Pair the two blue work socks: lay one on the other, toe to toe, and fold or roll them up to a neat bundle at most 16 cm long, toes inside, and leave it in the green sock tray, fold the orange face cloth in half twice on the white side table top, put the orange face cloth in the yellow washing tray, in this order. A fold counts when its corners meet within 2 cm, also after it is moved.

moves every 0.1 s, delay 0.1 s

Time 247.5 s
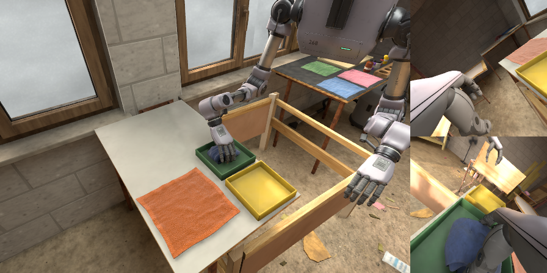C538 R527676447501600499556498417092t515493624i525600626m505600625r484600622l461597606e568633521 L619649367477595480574531560047t515484625i523422625m505422625r486422622l466423609e692635453

R497458493498498501500 L459502489497522495500t500496500i500505500m500505500r500505500
R492464477497498501500 L456502488496524495500i500502500m500501500
R488476463497498502500t500503500i500499500m500498500r500498500 L456502488496525495500t501485497i499507499m500504499
R486484454497498502500t500506500i500495500m500494500r500494500l501498501 L455502488496526494500t500499500i500501500m500501500
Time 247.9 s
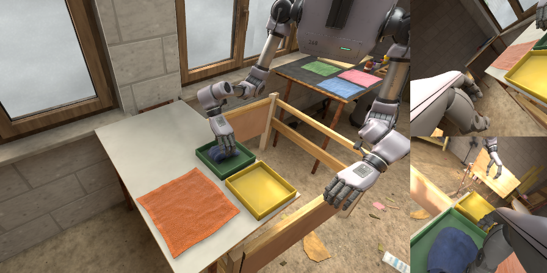C538 R524662439498600495558497419091t515494624i525600626m505600625r484600622l461598605e564631513 L601650362478596483592527530037t515478624i523427625m505426625r487426622l466427609e675635440

R485489451496497502500t500509500i499492500m500491500r501491500l501495502 L455501488497525494500
R484490450496497503500t500510500i499491499m500489500r501490500l502493503 L454502489497525494500t499506501
R484491452496497504500t500511500i499491499m500489500r501490500l501493503 L456502488496525495500t500502500
R485491450496497503500t500511500i499491500m500489500r501490500l501493502 L455502488496525495500
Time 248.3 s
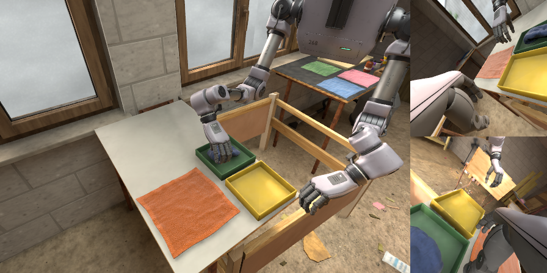C538 R518658420496599490561495421071t515504625i524590626m505589625r485590622l462592608e561625498 L584651358480597486598520497037t515479625i523427625m505427625r487426622l466427609e660630430

R484491451496497503500t500511500i499490500m500489500r501489500l502492501 L456502488496524495500
R484491451495497503500t500510500i499490500m500489500r501489500l502491500 L456503489497524494500
R486492456496498503500t500508500i499490500m500495500r500495500l502491500 L461502490497522495500
R489494467497499503500t500502500i500495500m500496500r500495500l501496500 L471501493497517496500
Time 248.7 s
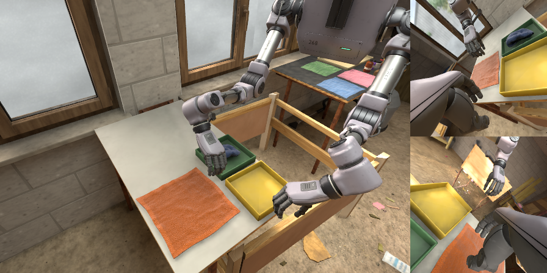C538 R510653397492598484565493425043t515518625i523576625m505575625r487576622l465580609e553608477 L563652353483598487590510458037t515479624i523427625m505427625r487426622l466427609e636611413

R494496479498499502500t500503500i500497500l501495500 L483502497498510498500
R498499492t500505499i500497499m500497499l501496500 L493502500500504499500
R500500498499500500500t500500499i500499500m500499500l500501500
Rt500501500l500498500 L500500500500500500500
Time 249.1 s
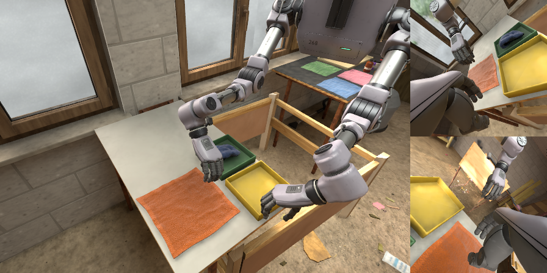C538 R509652391491598482566493425036t515522624i523572625m505572625r487573622l466575610e551603473 L559652352484598488586508450037t515479624i523427625m505427625r487426622l466427609e630603409

Rt500499500
hold
hold
hold
B506500497
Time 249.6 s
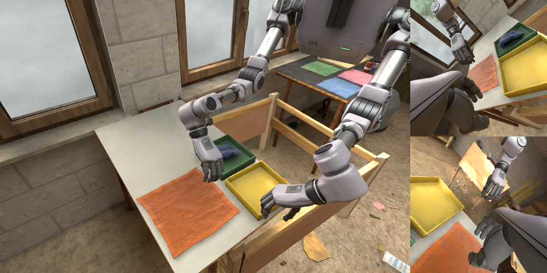C538 R509652391491598482566492425037t515521624i523573626m505573625r487573622l466574609e551603473 L559652352484598487586508450037t515479624i523427625m505427625r487426622l466427609e630603409

B517499489
B531498480
B543497473
R497499499 B553496466
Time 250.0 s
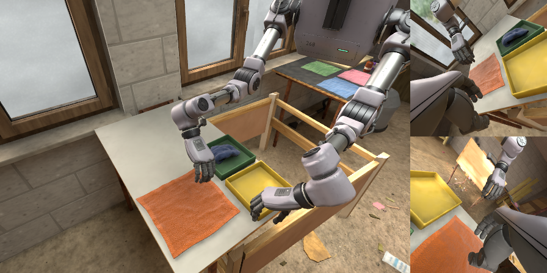C538 R499653390490598482563492423037t515521624i523573626m505573625r487573622l466574609e546603471 L548653349484598488584508446037t515479624i523427625m505427625r487426622l466427609e624603405

B559496462
B562496460
B563495460
B559495463
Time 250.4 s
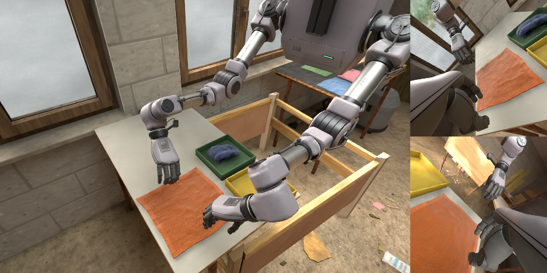C538 R469652389488598483554492416037t515521624i523573626m505573625r487573622l466574609e526603464 L513652342482598490577508437037t515479624i523427625m505427625r487426622l466427609e596603389

B553496466
B543497472
B532498480
B518499489
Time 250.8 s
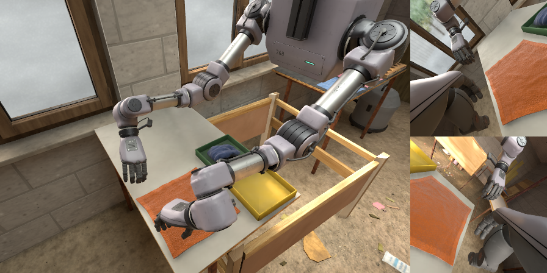C538 R444652390487598484546492412037t515521624i523573626m505573625r487573622l466574609e506603459 L483652339481598492571508430037t515479624i523427625m505427625r487426622l466427609e569603378

hold
hold
hold
hold
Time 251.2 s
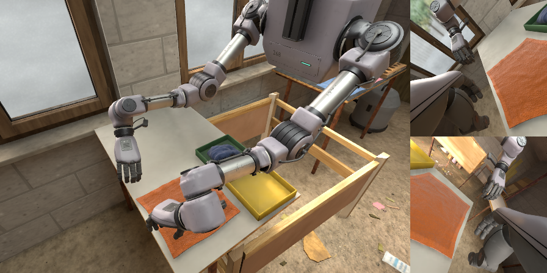C538 R442653390487598485545492411037t515521624i523573626m505573625r487573622l466574609e503603458 L480653339482598492570508429037t515479624i523427625m505427625r487426622l466427609e563603376

hold
L500500500
hold
hold
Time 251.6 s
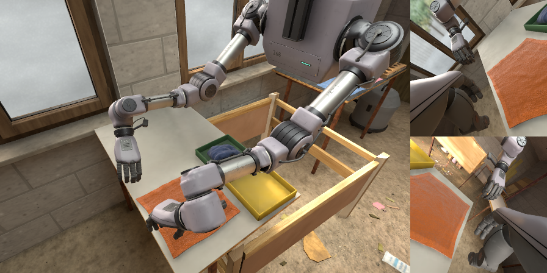C538 R442653390486598485545492411037t515521624i523573626m505573625r487573622l466574609e503603458 L480652339481598492570508429037t515479624i523427625m505427625r487426622l466427609e564603376

hold
R500502500 L500502500
R500508500e500508500 L500508500e500508500
R500516500e500517500 L500516500e500517500
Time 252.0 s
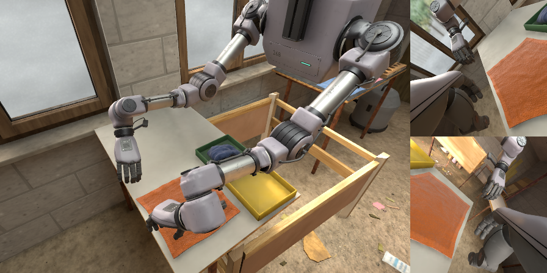C538 R441654390486598485545492411037t515521624i523573626m505573625r487573622l466574609e503604458 L480654339481598492570508429037t515479624i523427625m505427625r487426622l466427609e564604376

R500523500e500522500 L501523500e500522500
R500526500e500521500 L500526500e500521500
R500526500e500521500 L500526500e500521500
R500521500e500521500 L500521500e500520500
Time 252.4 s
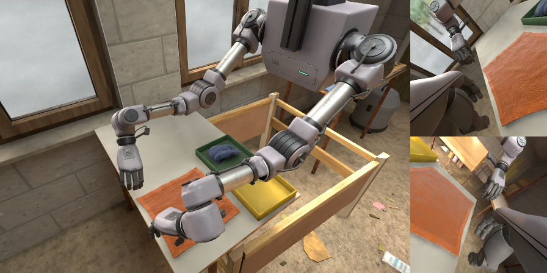C538 R441663390487598485545492411037t515521624i523573626m505573625r487573622l466574609e503611458 L480663339481598492571508430037t515479624i523427625m505427625r487426622l466427609e564611376

R500518500e500521500 L500518500e500521500
R500513500e500520500 L500513500e500520500
hold
hold
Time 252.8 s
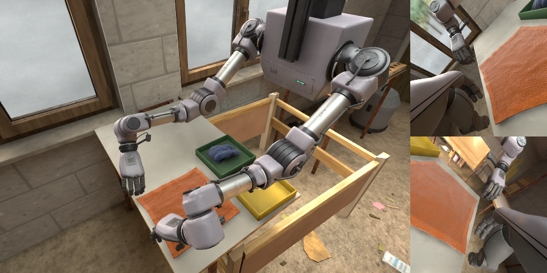C538 R442670390487598485545492411037t515521624i523573626m505573625r487573622l466574609e503620458 L480670339481598492570508429037t515479624i523427625m505427625r487426622l466427609e564621376

hold
hold
hold
R501510498 L500509500
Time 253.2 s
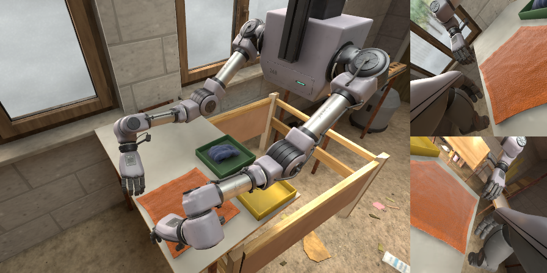C538 R441670390486598485545492411037t515521624i523573626m505573625r487573622l466574609e503620458 L480670339481598492570508429037t515479624i523427625m505427625r487426622l466427609e564621376

R501521496 L500519499
R501529495 L501529498
R501529497 L501531497
R500525499 L501526498
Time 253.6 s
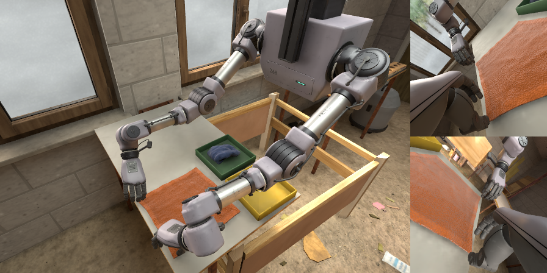C538 R442680389487598485545492411037t515521624i523573626m505573625r487573622l466574609e501617457 L480680339482598492570508429037t515479624i523427625m505427625r487426622l466427609e563618374

R500517499t500501501i500498500m500498500r500498500l500499500 L500517499t500498500i500501500m500502500r500502500l500502500
R500508499t500500501i500499500m500499500r500497500l501497500 L499508500t500496500m500501500r500504500l501503500
R502505499t500509499i500495499m500497499r501494500l501494500 L499505502t501486497i499507499m500503499r501506500l501505500
R503505499t501522494i499488497m500494498r501494500l501494500 L500505503t502473492i499514497m500507498
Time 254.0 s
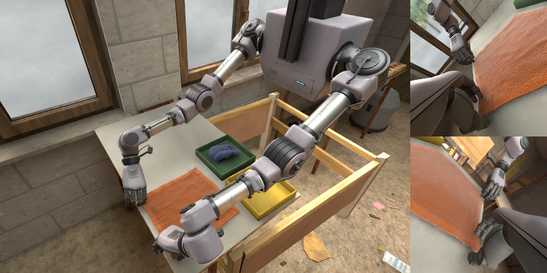C538 R441684388486598485545493411035t515521624i523571625m505571625r487570622l467570609e500614455 L479684338481598492571507429033t515476624i523429625m505428625r487430622l467430609e561616373

R504505499t502527492i499486497m500492498 L500504504t504461484i498521494m500511497r500503500l501503500
R504503498t504530488i499482495m500491497r500497500l501497500 L501503502t504470486i498520494m500511497r500503500l501503500
R503503500t503524488i498481494m500490497r500497500l501496500 L501503502t503480491i498519494m500509498r500504500l501504500
R502502501t502517492i499483494m500492498r500496500l501495500 L500503503i498519494m500507498r500506500l501505500
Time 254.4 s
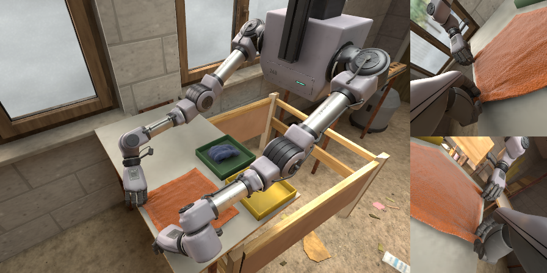C538 R442684386486598484545492411000t517547617i522562624m505562622r488564622l468565609e499613455 L479684339481598492570508430000t516449616i522436624m505438623r488435622l468434609e561615373

R502502500t503517492i499482494m500492499r500496500l501496500 L500503503t503486493i498520493m500508498l501505500
R502503499t503518491i498481493m500492498r500496500l501496500 L500503503t503485492i498521493m500508498r500504500l501504500
R503503499t503519490i498480493m500491498r500496500l501496500 L500503504t503484491i498521492m500509497r500503500l501503500
R503503499t503520489i498479492m500491497r500496500 L499503504t503483491i498522492m500509497r500503500l501503500
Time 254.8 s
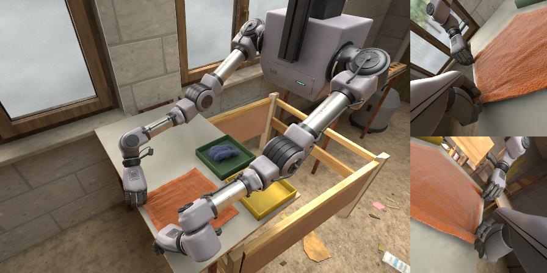C538 R442684386486598484545492411000t516548618i522562624m505559624r488559622l469560610e499612454 L478684339481598492570508429000t516450617i522437625m505439624r488440622l469440609e560615374

R503503499t503521489i498478492m500490497r500496500l501497500 Lt503482490i498522491m500510496r500503500
R503503499t504522488m500490496 L500504503t503481490l500502500
R504502500t504523487i498478491r500498500l500498500 L501503503i498523491r500502500
R506497503t504524487i498477491m500490496r500498500l501498500 L504497505l500501500
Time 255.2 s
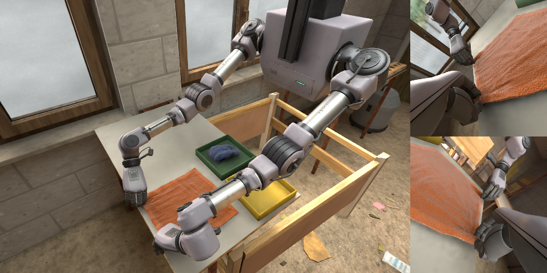C538 R443684385486598484545492411000t516547619i522561625m505558624r488555622l470557610e500612454 L477684340481598492570508429000t516449617i522437625m505440624r488443622l470442609e560614374

R509490506i498476490r500498500 L508490507t503481489m500510496l500501500
R512482509t504524486m500489495r500498500l500498500 L512482510t503480489i498525490m500511496r500501500l500502500
R513476509t505525485i498475489m500489495r500498500l500498500 L513476510t503482490i498523491m500510496
R511477508 L511477508t503481489i498524490m500511495r500502500
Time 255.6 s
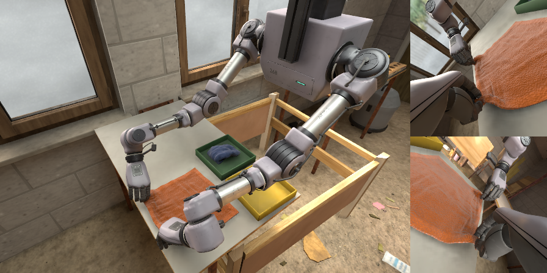C538 R447677388486598485545492411000t515548619i522561626m505557625r489553622l470554610e507624458 L482677343481598492570508429000t516449618i522437626m505440625r488444622l470444609e566625380

R508483506m500489495r500498500l500498500 L508483505t503479488i498526490m500512495l500501500
R504491503i498475489 L504491503
Rm500489495 Lt503481489i498524490m500511495
Rt505526485i498474489 L500500500t502487494i498521492m500509496r500501500l500501500
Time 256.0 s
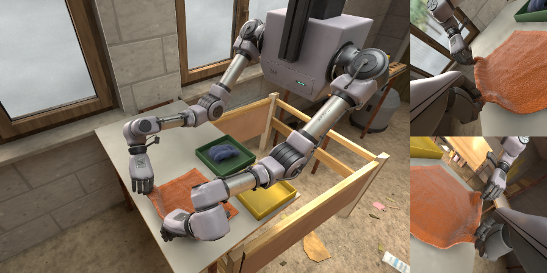C538 R449672390486598485545492411000t515548619i522561626m505556625r489551622l471553610e510627459 L484672345481598492571508429000t516449618i522437626m505441625r489446622l470445609e568628382

R500499500 Lt501494498i499517494m500507497
Rm500488495l500499500 Lt501496499i499515495l500501500
R500500500t505527484i498474488m500488494r500499500 Lm500506497
R501500501i498473488l500499500 L501499501
R506494506498499503500m500488494r500498500l500499500 L507494504498499503500
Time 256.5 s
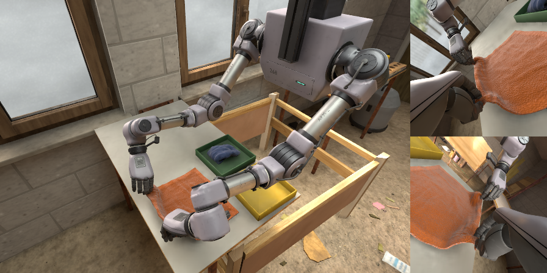C538 R449672390486598485545492411000t515548620i522560626m505556626r489551622l471552610e510627459 L484672345481598492570508429000t516450619i522437626m505441626r489447622l470446609e568628382

R514489513495499506500 L516488510495499507500
R526485522492500510500t505528483m500487494 L529485518493500511500t501493498i499516495m500507497
R533485529490500512500i498473488l500499500 L537485522492500513500t501490496i498518494m500508497
R533490530487498512500 L539490522492501516500t502486493i498521492m500509496
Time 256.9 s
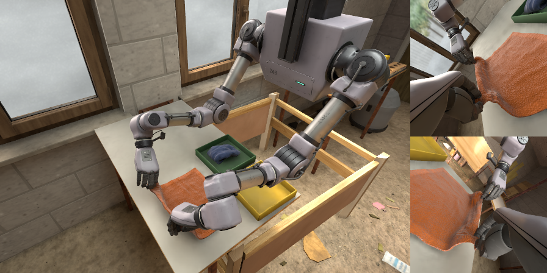C538 R454668395478595478546490412000t515548620i522560626m505556626r489549622l471551610e519636465 L490668348472595486570510430000t516450619i522437627m505441626r489447622l470446609e576637389

R530500528485497511500t506528483m500487493 L536499521494503517500t503482491i498523491m500510495r500501500l500501500
R527509525485496510500i498472488r500499500 L532508520495504517500t503479488i498525489m500512494
R527514523486496509500l500499500 L530513518495504517500t504476485i498527488m500513494
R524516520489497507500t506529482 L527516517496503513500t504476485i498528488r500501500
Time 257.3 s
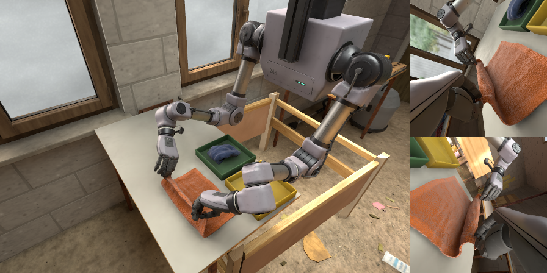C538 R468667407463582456553480417000t515548621i522560627m505555626r489549622l471550610e540651486 L506666358448582478564520426000t516449619i522437627m505441626r489448622l471446609e603651403

R521517518493499506500i498472487m500486493 L524517515497502509500
R518517516495500505500 L520518513497501506500t503479487i498527489l500501500
R517518514496500505500 L519518511497500505500t504477486
R516518513497500504500 L517517511497500504500t504478487
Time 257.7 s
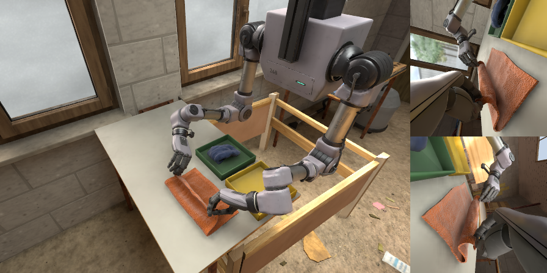C538 R476673413458574448556476420000t514548621i521560627m505555626r489548622l471549610e549653496 L514672364438574476559524423000t516449619i522437627m505443625r489448622l471447609e615653408

R514515511498500503500 L515515510497500503500t503484492i498524491m500509496
R507508507499500502500 L508509505498500502500t502490496i498520493m500507497r500501500
Lt501495498i499517494m500506497
L499500499t501490496i498520493m500508497l500501500
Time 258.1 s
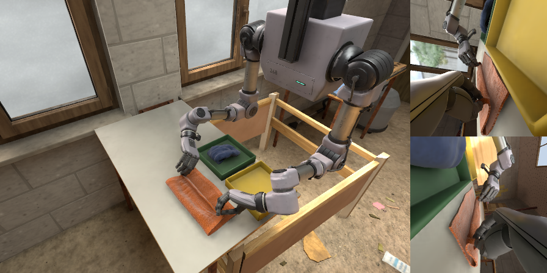C538 R482679418454570446557476421000t514548621i522560627m505555626r489548622l471549610e557654503 L520678368434570473558524422000t516449620i522436627m505443626r489449622l471447609e624654413

R499500499 Lt502486493i498522492m500509496
Lt503483491i498524491m500510495
R501500501 L501500501t502485492i498523491m500509495
R503500504 L503500503t501492497i498519494m500507497
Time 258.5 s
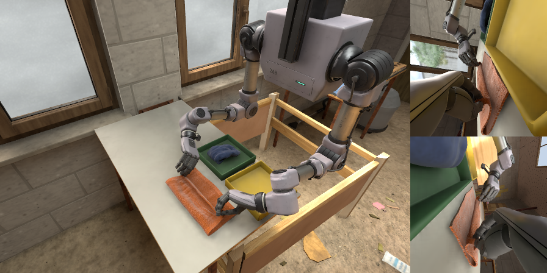C538 R482679417454570446557476421000t514548621i522560627m505555626r489548622l471549610e557654502 L520678368434570473558524422000t516450620i522437627m505443626r489449622l471448609e624654413

R507500506 L505500505t501494498i499518494m500506497
R509500508 L507501507
R509500508 L506501507t501493497m500507497
R505500505 L503501505
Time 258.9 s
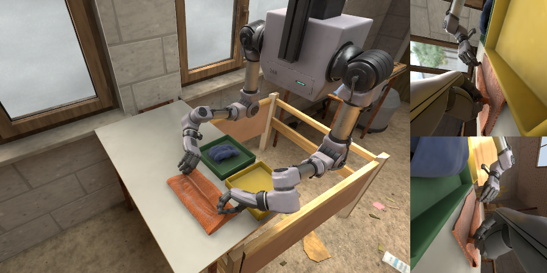C538 R484678419454570446557476421000t514548621i521560627m505555626r489548622l471549610e559654504 L522678369434570473558524422000t516450620i522436627m505443626r489449622l471448609e626654415

L501500502
hold
hold
R501500501t506528483 L501500500t501494497
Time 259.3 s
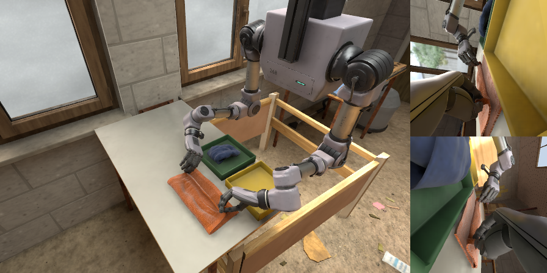C538 R486678421454570446557476421000t514548621i521559627m505555626r489548622l471549610e560653506 L523679371434570473558524422000t516450620i522437627m505443626r489449622l471448609e626653416

R502500502t504517491i498481492m500493495r499506500l499505501 L502500501t500502500i499511496m500501498r500494501l499494501
R503500503t501493501i500499497m500507498r499514501l497516501 L503500501t499518504i500499498m500490499r499489500l497485501
R503500503t501475503i501511498m500516499r498522500l496520501 L503500501t499529504i501490498m500484499r498479500l496483500
R503500503t501471504i501513499r499515500l496519499 L502500501t499528503i501487499m500484500l496483499
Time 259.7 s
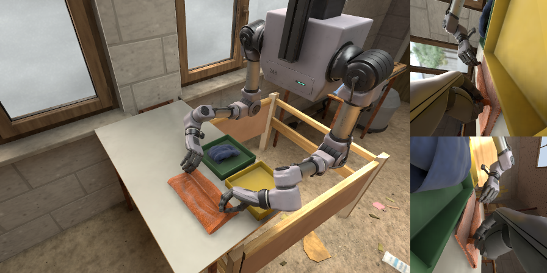C538 R487678422454570446557476421000t514546621i522560626m505558625r488557623l469559611e561653507 L523679371434570473558524422007t515460622i522437626m505438625r488442622l469439610e628653417

R502499503t500477502i501513500m500511500r499509499l498509499 L502499502t500517501m500490500r499488500
R502491505499502499500t500491501i500505500m500504500r500505499l499504499 L505492501501499499500t500506500m500496500
R500480508499505497500t500499500 L508483498502499498500i500499500m500499500r500498500
R497470513498508495500 L513472493503498495500t500499500
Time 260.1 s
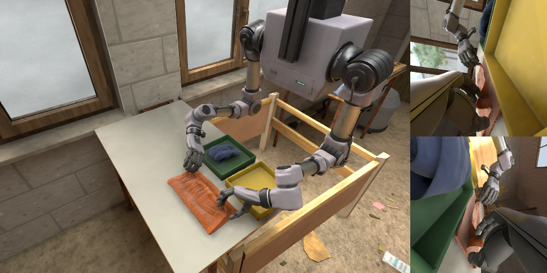C538 R487677423454570446556475421038t515520624i523573625m505572625r487570622l467572610e562653508 L525677371434570473558524423041t515481624i523425625m505425625r487426622l466425609e628653417

R491463516497511494500 L517467487505496493500
R483468515496516490500 L519475475507495491500
R476476512495522487500 L520488462508494489500
R470480509494524485500 L519494453509493487500
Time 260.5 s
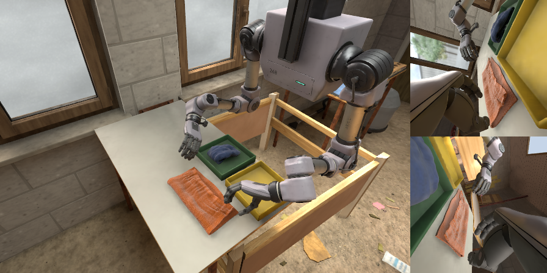C538 R482663430453574452535466413037t515521624i523573625m505572625r487572621l467573610e560652516 L533666364445580476566524428041t515481624i523425625m505425625r487426622l466425609e637651399

R467480510494525485500 L518497452510492486500
R463479513494526485500 L518498453511492486500
R463479513494525486500 L519499454511492486500
R463479512494526485500 L520498451511492485500
